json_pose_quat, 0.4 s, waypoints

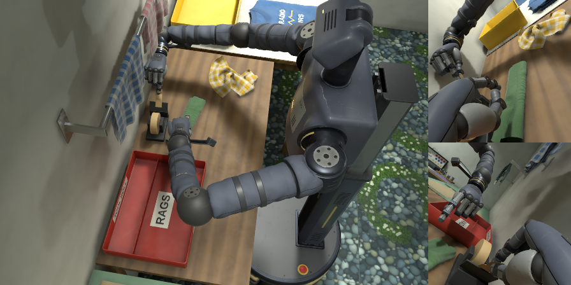R 588 -218 900, 0 64 -77, 0 77 64, 0, tips 14 41 125, 16 53 126, 7 44 64, -10 41 58, -21 41 52. L 470 -58 857, 4 -25 -97, -17 95 -26, 0, tips 32 -78 94, 29 -110 121, 5 -40 64, -10 -38 59, -22 -37 55. Base. Camera 316 765 2099, 3 -54 -84, -99 -10 3
{"right": {"position": [0.588, -0.218, 0.900], "rotation": [0.002, -0.001, -0.941, -0.338], "gripper": 0.000, "thumb": [0.014, 0.041, 0.125], "index": [0.016, 0.053, 0.126], "middle": [0.007, 0.044, 0.064], "ring": [-0.010, 0.041, 0.058], "little": [-0.021, 0.041, 0.052]}, "left": {"position": [0.470, -0.058, 0.857], "rotation": [0.010, -0.087, 0.988, -0.129], "gripper": 0.000, "thumb": [0.032, -0.078, 0.094], "index": [0.029, -0.110, 0.121], "middle": [0.005, -0.040, 0.064], "ring": [-0.010, -0.038, 0.059], "little": [-0.022, -0.037, 0.055]}, "base": [0.000, 0.000, 0.000]}

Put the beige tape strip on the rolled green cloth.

{"right": {"position": [0.588, -0.209, 0.905], "rotation": [0.002, -0.001, -0.941, -0.339], "thumb": [0.016, 0.060, 0.117], "index": [0.020, 0.034, 0.117], "middle": [0.007, 0.045, 0.063], "ring": [-0.011, 0.042, 0.057]}, "left": {"index": [0.029, -0.109, 0.121], "little": [-0.021, -0.037, 0.055]}}
